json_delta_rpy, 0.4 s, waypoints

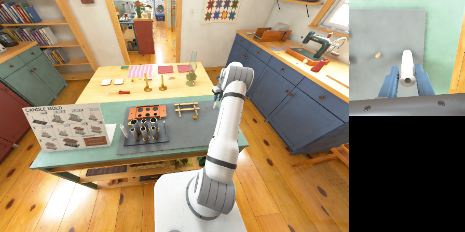R 679 -292 109, 0 0 -100, 8 -100 0, 26. Base. Head -7 49. Camera 1 140 739, 65 -8 -75, -12 -99 0

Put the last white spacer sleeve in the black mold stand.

{"arm": {"position": {"x": -0.8, "y": 0.0, "z": 8.6}, "grip": 0.10}, "head": {"pan": 0.1, "tilt": 0.0}}
